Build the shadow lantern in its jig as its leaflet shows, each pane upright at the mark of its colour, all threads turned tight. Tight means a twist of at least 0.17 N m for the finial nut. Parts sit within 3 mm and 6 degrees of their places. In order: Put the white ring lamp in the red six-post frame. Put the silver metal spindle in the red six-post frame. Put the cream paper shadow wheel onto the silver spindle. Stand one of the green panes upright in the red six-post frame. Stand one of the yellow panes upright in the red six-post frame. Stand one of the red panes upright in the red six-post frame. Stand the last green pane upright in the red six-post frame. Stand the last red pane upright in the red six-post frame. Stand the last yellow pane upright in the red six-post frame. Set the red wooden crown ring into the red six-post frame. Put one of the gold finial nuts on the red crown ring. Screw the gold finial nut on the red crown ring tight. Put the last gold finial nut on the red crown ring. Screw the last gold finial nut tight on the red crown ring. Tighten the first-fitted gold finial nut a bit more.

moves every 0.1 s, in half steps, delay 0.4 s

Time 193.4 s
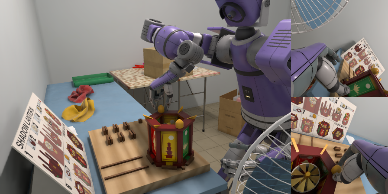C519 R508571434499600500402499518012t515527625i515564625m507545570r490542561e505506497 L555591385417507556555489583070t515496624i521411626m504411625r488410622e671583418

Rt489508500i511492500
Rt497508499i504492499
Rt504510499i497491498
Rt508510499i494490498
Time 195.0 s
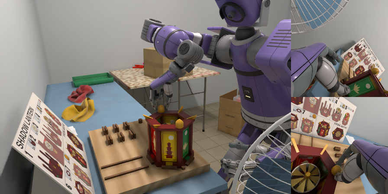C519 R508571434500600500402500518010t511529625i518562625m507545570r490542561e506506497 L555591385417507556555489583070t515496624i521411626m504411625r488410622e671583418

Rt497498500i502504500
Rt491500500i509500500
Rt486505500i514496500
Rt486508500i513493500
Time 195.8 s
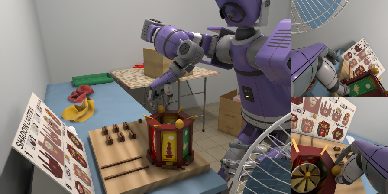C519 R508571434499600500402499518013t505527625i527565625m507545570r490542561e506506497 L555591385417507556555489583070t515496624i521411626m504411625r488410622e671583418

Rt508506500i495493498
Rt509505499i495494497
Rt510505499i495494497
Rt510506498i494494497
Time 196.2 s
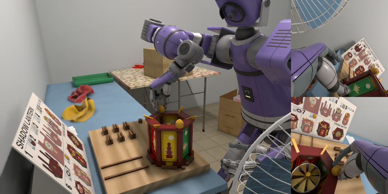C519 R508571434499600500402500518001t502535625i529558625m507545570r490542561e506506497 L555591385417507556555489583070t515496624i521411626m504411625r488410622e671583418

Rt511507498i494493497
Rt511508497i494493497
Rt511509497i495492497
Ri496491497
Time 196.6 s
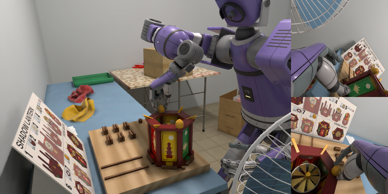C519 R508571434499600500402499518006t506532625i525561625m507545570r490542561e505506497 L555591385417507556555489583070t515496624i521411626m504411625r488410622e671583418

Rt508511497
Rt504499500i498503500
Rt503496500i499505500
Rt500497500i500505500
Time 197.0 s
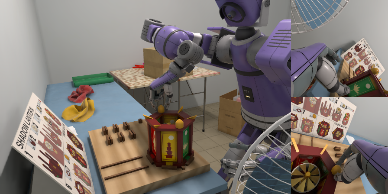C519 R508571434500600500402500518010t513529625i518563625m507545570r490542561e505506497 L555591385417507556555489583070t515496624i521411626m504411625r488410622e671583418

Rt493499500i506502500
Rt486503500i512498500
Rt484507500i514494500
Rt490508500i510492500
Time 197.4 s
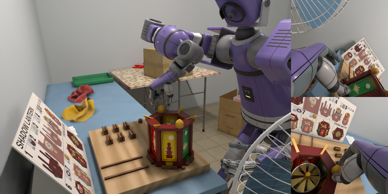C519 R508571434499600500402499518015t517526625i515566625m507545570r490542561e505506497 L555591385417507556555489583070t515496624i521411626m504411625r488410622e671583418

Rt498509499i502492499
Rt506510499i496490498
Rt509510499i494490498
Rt509505500i495493498
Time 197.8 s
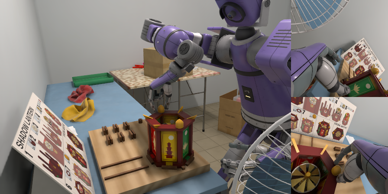C519 R508571434499600500402499518008t500530625i531562625m507545570r490542561e506506497 L555591385417507556555489583070t515496624i521411626m504411625r488410622e671583418

Ri495494498
Rt510505499i495494497
Rt510505498i494494497
Rt511506498i494494497
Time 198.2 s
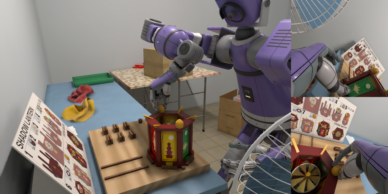C519 R508571434499600500402499518000t502536625i529558625m507545570r490542561e506506497 L555591385417507556555489583070t515496624i521411626m504411625r488410622e671583418

Rt511507498i493493497
Rt511508497i494492497
Rt510510497i495492497
Rt509511497
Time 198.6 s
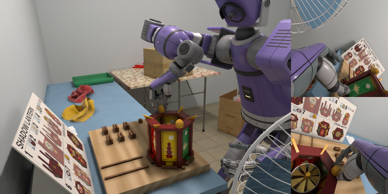C519 R508571434499600500402499518006t506532625i525561625m507545570r490542561e506506497 L555591385417507556555489583070t515496624i521411626m504411625r488410622e671583418

Rt504500500i498502500
Rt503497500i499505500
R500500498t502496500
Rt497498500i504503500
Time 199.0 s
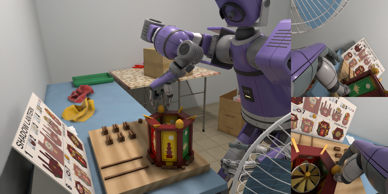C519 R508571434499600500402499518010t514528625i516563625m507545570r490542561e505506497 L555591385417507556555489583070t515496624i521411626m504411625r488410622e671583418

Rt489501500i510499500
Rt484505500i514495500
Rt486508499i512493500
Rt495509499i505493499
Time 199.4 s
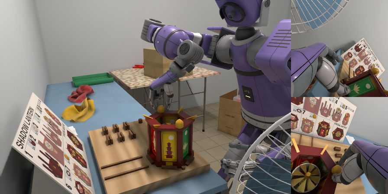C519 R508571434499600500402499518016t516525625i515567625m507545570r490542561e506506497 L555591385417507556555489583070t515496624i521411626m504411625r488410622e671583418

Rt503510500i498491499
Rt508510500i494490498
Rt510506500
hold
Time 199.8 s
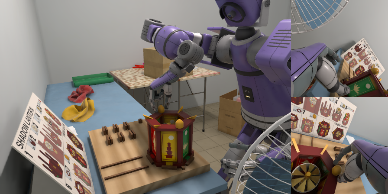C519 R508571434499600500402499518006t499532625i531561625m507545570r490542561e506506497 L555591385417507556555489583070t515496624i521411626m504411625r488410622e671583418

Rt509505499i495494497
Rt509505498i494494497
Rt511506498i494494497
Rt511506498i494493497
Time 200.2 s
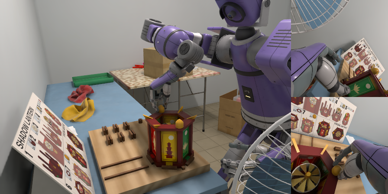C519 R508571434499600500402499518001t502535625i528558625m507545570r490542561e506506497 L555591385417507556555489583070t515496624i521411626m504411625r488410622e671583418

Rt511508498i494493497
Rt511509497i495492497
Rt510510497i497491497
Rt505500500i497501500
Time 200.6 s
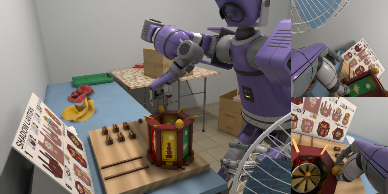C519 R508571434499600500402499518007t507531625i523562625m507545570r490542561e505506497 L555591385417507556555489583070t515496624i521411626m504411625r488410622e671583418

Rt504498500i498503500
Rt502496500i498505500
Rt499497500i501503500
Rt492499500i508501500
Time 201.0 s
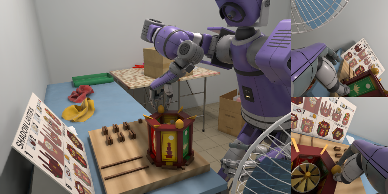C519 R508571434499600500402499518011t514528625i516563625m507545570r490542561e505506497 L555591385417507556555489583070t515496624i521411626m504411625r488410622e671583418

Rt486504500i513497500
Rt485508500i514493500
Rt491508500i508492500
Rt500509499i501492499
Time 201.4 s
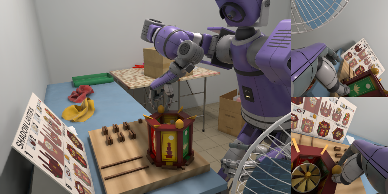C519 R508571434499600500402499518017t515525625i516568625m507545570r490542561e506506497 L555591385417507556555489583070t515496624i521411626m504411625r488410622e671583418

Rt507510499i495490498
Rt508510498i494490497
Rt508505500i495493498
Rt509505500i495494498
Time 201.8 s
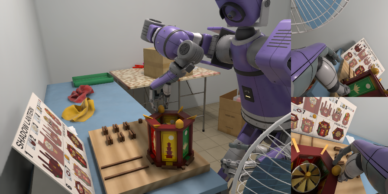C519 R508571434500600500402500518003t500533625i531559625m507545570r490542561e506506497 L555591385417507556555489583070t515496624i521411626m504411625r488410622e671583418

Rt510505499i495494497
Rt510505498i494494497
Rt511506498i494494497
R500500500t511507498i493493497
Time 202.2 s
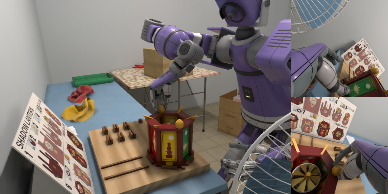C519 R508571434499600500402499518002t503534625i528558626m507545570r490542561e505506497 L555591385417507556555489583070t515496624i521411626m504411625r488410622e671583418

Rt511509497i494492497
Rt510510497i496491497
hold
Rt503499500i498502500
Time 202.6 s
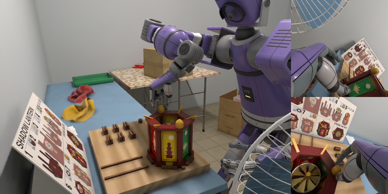C519 R508571434499600500402499518008t508531625i522562625m507545570r490542561e505506497 L555591385417507556555489583070t515496624i521411626m504411625r488410622e671583418

Rt503497500i499505500
Rt501497500
Rt495498500i505503500
Rt488502500i511499500
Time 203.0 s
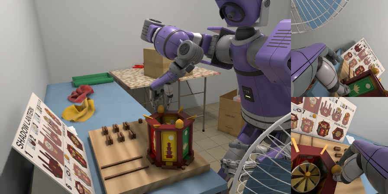C519 R508571434499600500402499518011t515528625i516563625m507545570r490542561e505506497 L555591385417507556555489583070t515496624i521411626m504411625r488410622e671583418

Rt485506500i514494500
Rt489508500i511492500
Rt496508499i503492499
Rt504510499i497491498
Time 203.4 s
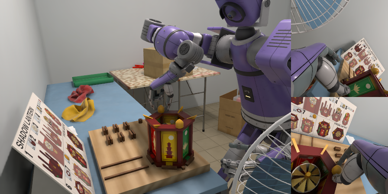C519 R508571434499600500402499518016t510525625i521567625m507545570r490542561e505506497 L555591385417507556555489583070t515496624i521411626m504411625r488410622e671583418

Rt508510499i494490498
Rt509506500i495493498
hold
Rt509505499i495494497
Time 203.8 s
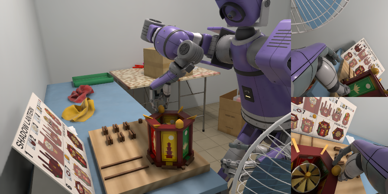C519 R508571434499600500402500518003t501534625i530559625m507545570r490542561e505506497 L555591385417507556555489583070t515496624i521411626m504411625r488410622e671583418

Rt510505498i494494497
Rt511506498i494494497
Rt511507498i494493497
Rt511508497i494492497
